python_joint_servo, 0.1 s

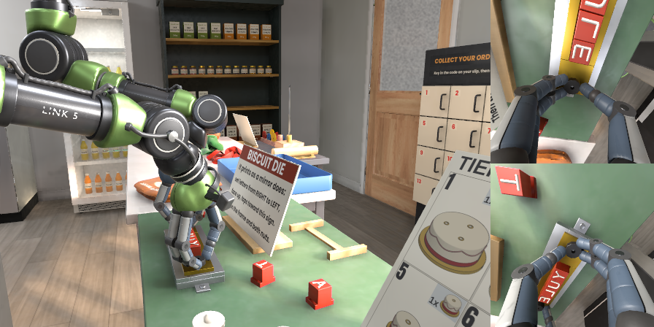R joints -36 -17 91 8 -35 169, 332 -25 45, 0 0 -100, -73 -68 0, 16, tips 0 -18 145, 12 15 146, -12 17 146. L joints -10 -11 86 18 -111 28, 298 151 44, 0 -1 -100, -96 -29 1, 17, tips 0 20 144, 12 -15 147, -12 -15 147. Torso joints 803. Base. Camera 344 -605 328, 12 97 -21, 99 -12 -2
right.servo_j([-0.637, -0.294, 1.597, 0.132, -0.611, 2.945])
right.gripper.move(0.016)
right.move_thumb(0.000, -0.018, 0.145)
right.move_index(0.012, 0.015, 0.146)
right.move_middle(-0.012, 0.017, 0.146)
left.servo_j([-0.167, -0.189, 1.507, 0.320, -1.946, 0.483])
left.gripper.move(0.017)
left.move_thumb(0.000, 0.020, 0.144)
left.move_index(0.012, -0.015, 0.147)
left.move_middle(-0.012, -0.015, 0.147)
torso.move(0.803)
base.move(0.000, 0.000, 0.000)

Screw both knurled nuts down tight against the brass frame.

right.servo_j([-0.642, -0.294, 1.598, 0.129, -0.612, 2.952])
right.gripper.move(0.020)
right.move_thumb(0.000, -0.021, 0.145)
right.move_index(0.012, 0.018, 0.146)
right.move_middle(-0.012, 0.019, 0.146)
left.servo_j([-0.171, -0.190, 1.510, 0.321, -1.945, 0.490])
left.gripper.move(0.021)
left.move_thumb(0.000, 0.023, 0.144)
left.move_index(0.012, -0.018, 0.147)
left.move_middle(-0.012, -0.016, 0.147)
